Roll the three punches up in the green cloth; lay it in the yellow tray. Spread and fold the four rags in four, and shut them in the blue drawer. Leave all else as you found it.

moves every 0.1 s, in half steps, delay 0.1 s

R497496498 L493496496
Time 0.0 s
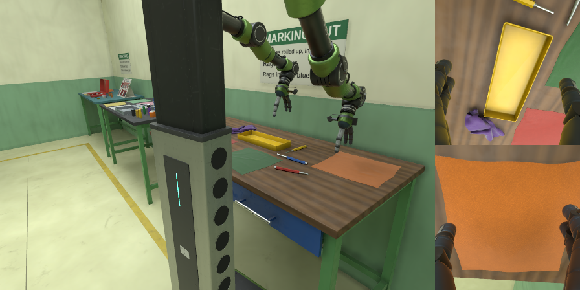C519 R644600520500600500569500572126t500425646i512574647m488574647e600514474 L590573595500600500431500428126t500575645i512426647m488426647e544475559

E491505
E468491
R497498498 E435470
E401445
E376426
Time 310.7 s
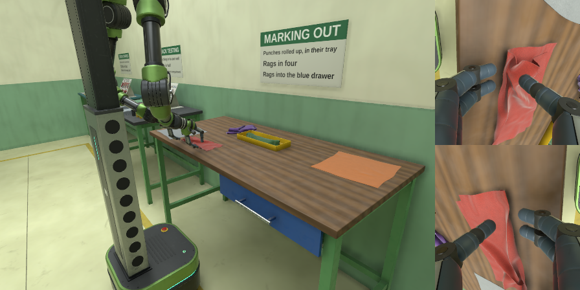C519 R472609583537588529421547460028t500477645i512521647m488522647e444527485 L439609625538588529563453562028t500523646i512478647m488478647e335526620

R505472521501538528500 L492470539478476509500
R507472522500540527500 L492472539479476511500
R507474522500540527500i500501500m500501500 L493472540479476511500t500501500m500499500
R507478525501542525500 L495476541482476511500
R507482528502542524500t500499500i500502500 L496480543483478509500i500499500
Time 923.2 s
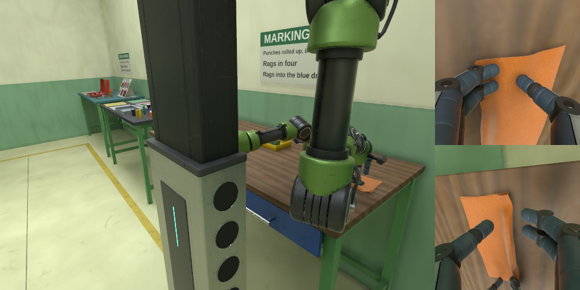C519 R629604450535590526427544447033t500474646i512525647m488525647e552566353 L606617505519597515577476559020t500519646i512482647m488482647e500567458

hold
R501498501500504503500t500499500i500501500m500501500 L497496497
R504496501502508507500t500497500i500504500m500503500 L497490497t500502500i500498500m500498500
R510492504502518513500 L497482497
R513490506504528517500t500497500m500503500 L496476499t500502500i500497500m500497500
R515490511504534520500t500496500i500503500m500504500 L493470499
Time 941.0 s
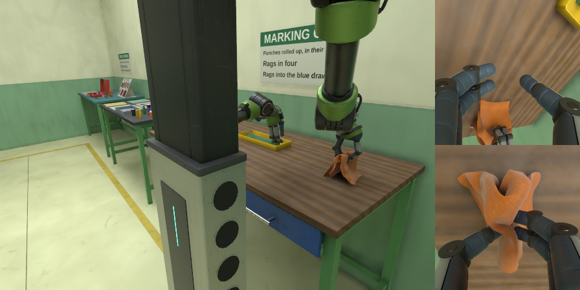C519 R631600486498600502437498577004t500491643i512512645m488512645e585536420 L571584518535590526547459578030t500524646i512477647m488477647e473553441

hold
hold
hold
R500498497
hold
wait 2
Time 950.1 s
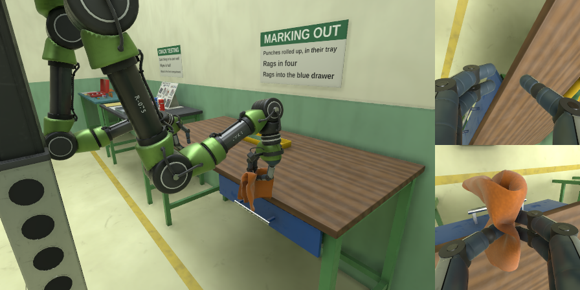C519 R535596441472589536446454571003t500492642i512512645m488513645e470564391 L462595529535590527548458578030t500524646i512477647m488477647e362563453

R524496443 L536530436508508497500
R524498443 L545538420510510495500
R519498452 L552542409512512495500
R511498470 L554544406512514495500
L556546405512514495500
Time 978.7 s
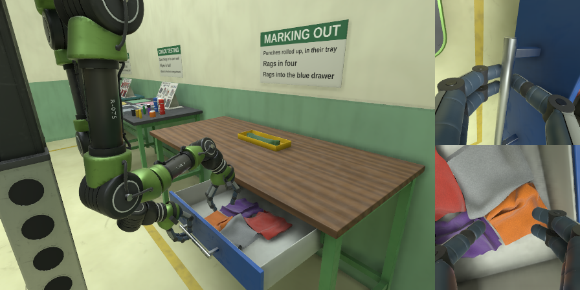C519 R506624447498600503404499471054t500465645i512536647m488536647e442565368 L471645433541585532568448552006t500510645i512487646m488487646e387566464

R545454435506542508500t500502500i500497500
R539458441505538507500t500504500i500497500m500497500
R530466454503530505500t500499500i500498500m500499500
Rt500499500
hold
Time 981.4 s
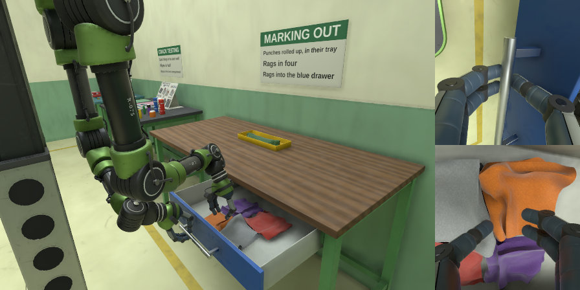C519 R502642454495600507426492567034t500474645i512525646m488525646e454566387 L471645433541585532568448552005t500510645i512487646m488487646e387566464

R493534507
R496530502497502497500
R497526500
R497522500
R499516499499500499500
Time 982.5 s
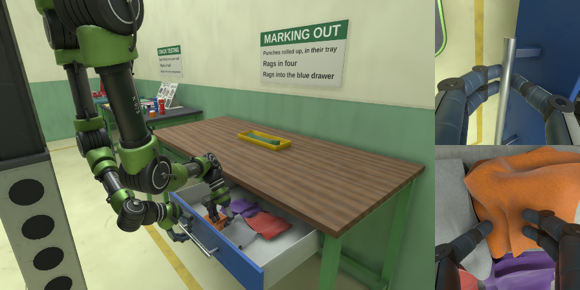C519 R501651455498600503428496569034t500474645i512525646m488525646e456565391 L471645433541585532568448552005t500510645i512487646m488487646e387566464

R499500499
R499502499
hold
R499502499
R497502500
R495502503
R492502509500502500500
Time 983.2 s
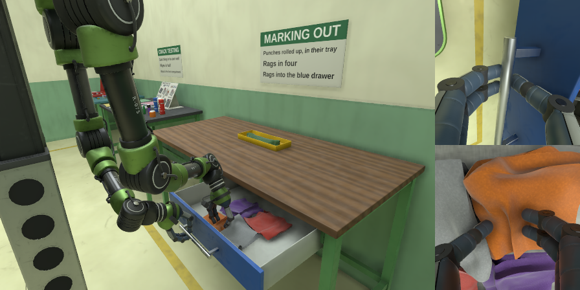C519 R501651455498600503428496569034t500474645i512525646m488525646e456565392 L471645433541585532568448552005t500510645i512487646m488487646e387566464

R487500515
R484500521500504500500
R480500525500504500500
R479502527500506500500
R479502527
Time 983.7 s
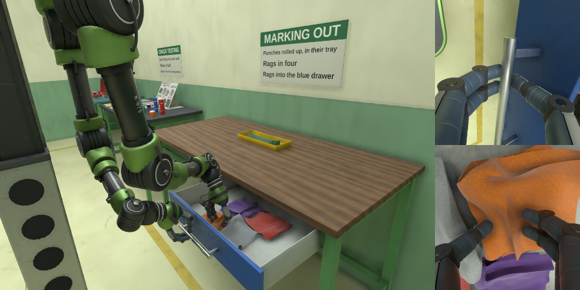C519 R498652459498600503430496571034t500474645i512525646m488525646e457565395 L471645433541585532568448552005t500510645i512487646m488487646e387566464

R479502527500506500500
R479502527500506500500
R479502527500506500500
R479502527
R479500527500504500500
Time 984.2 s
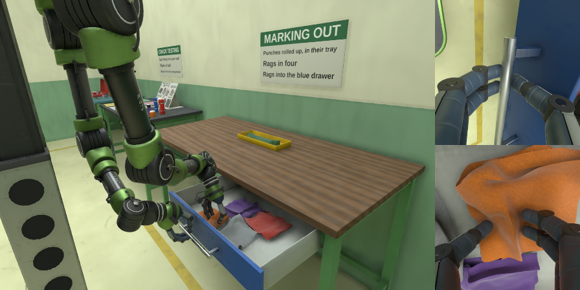C519 R494652465498600503433496574034t500473645i512525646m488524646e457564400 L471645433541585532568448552005t500510645i512487646m488487646e387566464

R477500525500504500500i500501501
R479500527500506500500m500501501
R479500527500506500500t500501501
R479500527500506500500m500502501
R480500525500506500500i500502501
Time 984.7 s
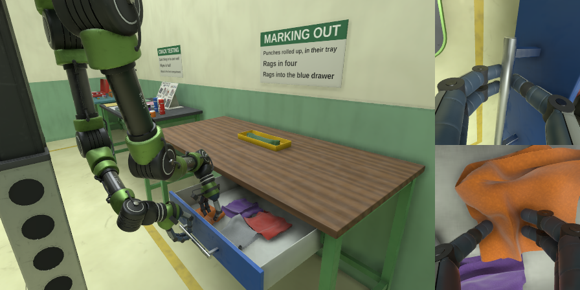C519 R490652470498600503435496576033t500474646i512524647m488524647e458562405 L471645433541585532568448552005t500510645i512487646m488487646e387566464

R480500525
R481500521500504500500
R484500518
hold
hold
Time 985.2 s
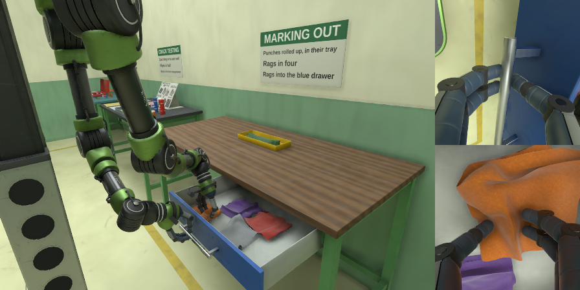C519 R487652474498600503437496578033t500474646i512525647m488525647e458561409 L471645433541585532568448552005t500510645i512487646m488487646e387566464

hold
Rt500500499
Rt500499499
Rm500502500
Ri500502500
hold
R499498499
Ri500501500m500501500
R499496499t500502500i500498500m500498500
Rt500505499i500495499m500496499
R500496500t500511497i500491498m500491498
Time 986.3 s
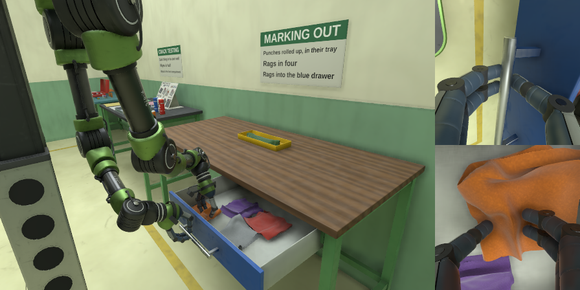C519 R487652475498600503437496578032t500475645i512524647m488525646e458561409 L471645433541585532568448552005t500510645i512487646m488487646e387566464

Rt500514496i500488497m500488497
R501496499t500513496i500489497m500489497
Rt500508498i500492498m500492498
Rm500495500
Rt500500502i500498501m500498501
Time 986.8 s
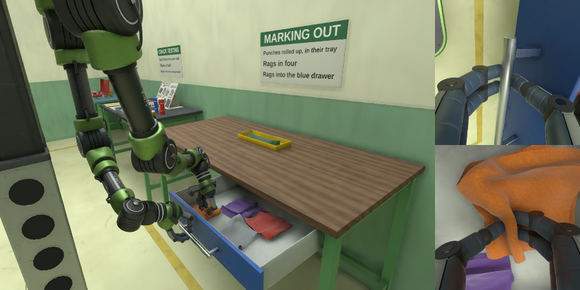C519 R487651475498600503437496578004t500490641i512511643m488512643e458561409 L471645433541585532568448552005t500510645i512487646m488487646e387566464

R498498496
hold
R500500494t500502500i500497500m500497500
hold
R501500496t500504499i500496499m500496499
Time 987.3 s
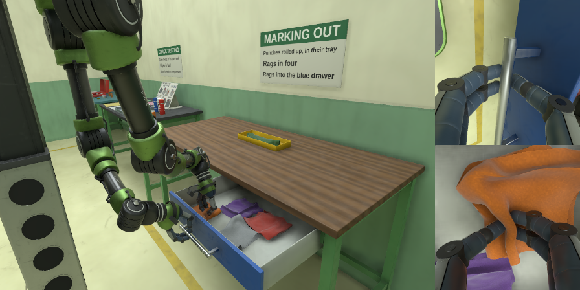C519 R487651474498600503437496578003t500490643i512510645m488510645e458561409 L471645433541585532568448552005t500510645i512487646m488487646e387566464

Rt500507497i500494498m500494498
Rt500509496i500493497m500493497
R500498497t500511495i500491497m500491497
Rt500513494i500489496m500490496
R501498496t500514493i500488495m500489495
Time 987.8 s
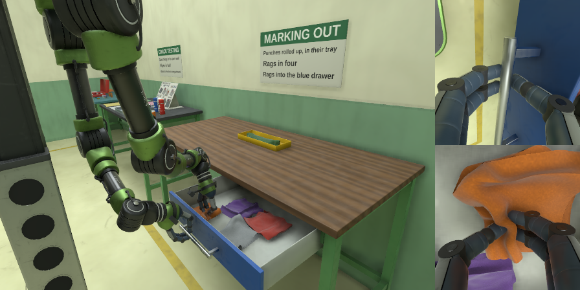C519 R487651474498600503437496578000t500492642i512509645m488508644e458561409 L471645433541585532568448552005t500510645i512487646m488487646e387566464

Rt500514493i500487495m500488495
hold
Rt500514493
Ri500487494
Rt500515493
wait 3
Rm500488495
hold
hold
R500496497503500503500
R501492496504500504500
R501484493507502507500
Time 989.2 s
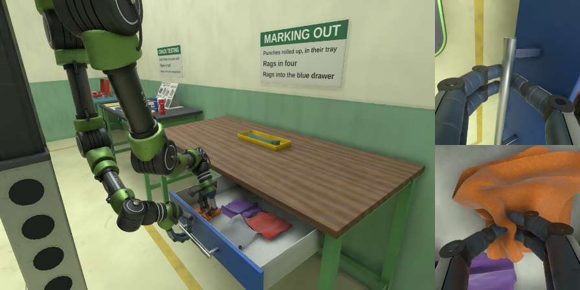C519 R488651474497600504437496578000t500492642i512508645m488507645e458562408 L471645433541585532568448552005t500510645i512487646m488487646e387566464

R501480493510502507500
R503476494512500508500
R503476494512500508500
R504474493512500508500
R502474491512500508500
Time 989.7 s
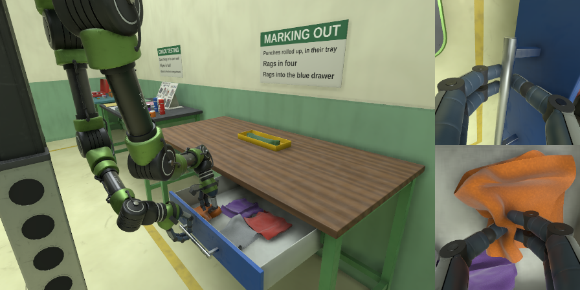C519 R488647473492599510438487577000t500493642i512508645m488507644e457564401 L471645433541585532568448552005t500510645i512487646m488487646e387566464

R502474491513500509500
R505474491513500509500i500487494
R505474491513500509500
R505474491513500509500
R505476488515500511500
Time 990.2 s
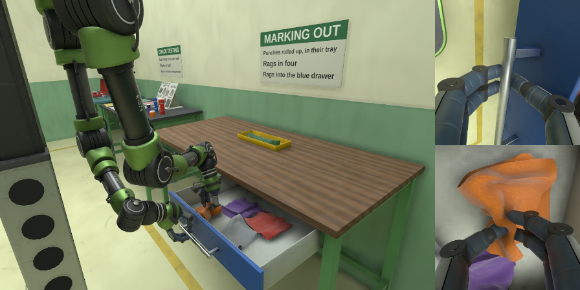C519 R489642472486597519439477576000t500493642i512508645m488507644e456565395 L471645433541585532568448552005t500510645i512487646m488487646e387566464

R506478487515500511500
R506478487515500511500
R506478487515500511500
R507480490513500509500
R504486490510500507500
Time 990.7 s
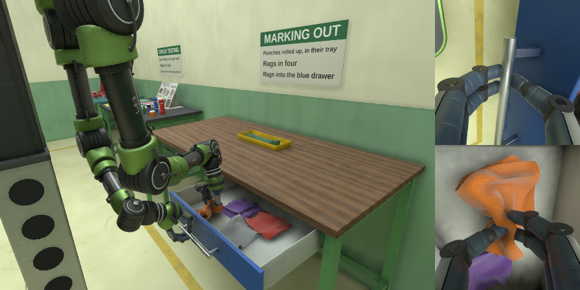C519 R491638470479594528441465573000t500493642i512508645m488507645e455566389 L471645433541585532568448552005t500510645i512487646m488487646e387566464

R503490494
hold
R500496497501500501500
hold
hold
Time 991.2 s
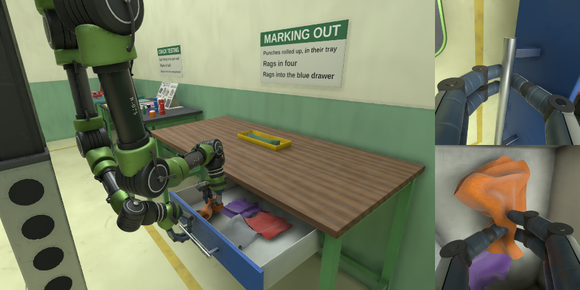C519 R491637469476592531442461572000t500493642i512508645m488507645e455566388 L471645433541585532568448552005t500510645i512487646m488487646e387566464

hold
R497502497499500499500
R498506496496500496500
R501510493493500493500
R504512490491500492500
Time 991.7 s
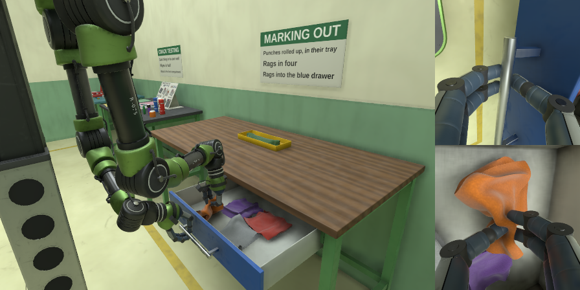C519 R491638468478593530442463572000t500493642i512508645m488507645e455566388 L471645433541585532568448552005t500510645i512487646m488487646e387566464

R505514488490500491500
R505516488488500492500
R504518490487500491500
R502518491487500491500
R502518491488500489500
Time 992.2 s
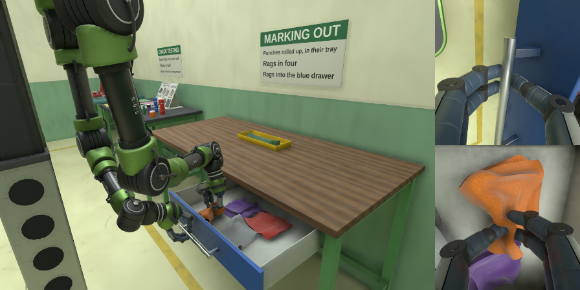C519 R493641466483596522440472575000t500493642i512508645m488507645e456566390 L471645433541585532568448552005t500510645i512487646m488487646e387566464

R502520491488500489500
R502520491488500489500
R501520493487500491500
R503520494487500491500
R501520496487500491500
